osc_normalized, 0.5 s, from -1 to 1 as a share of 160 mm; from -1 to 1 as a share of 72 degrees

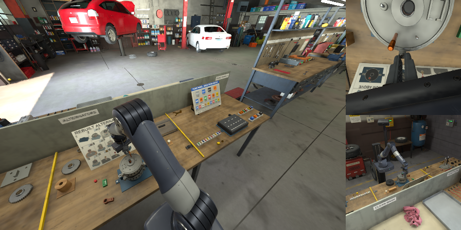R 551 157 148, -1 -1 -100, -40 92 0, 8. Base. Camera 16 111 821, 67 -39 -63, -50 -87 0

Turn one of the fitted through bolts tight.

[-0.001, -0.002, 0.003, 0.000, 0.001, -0.015, 1.00, 0.000, 0.000, 0.000]
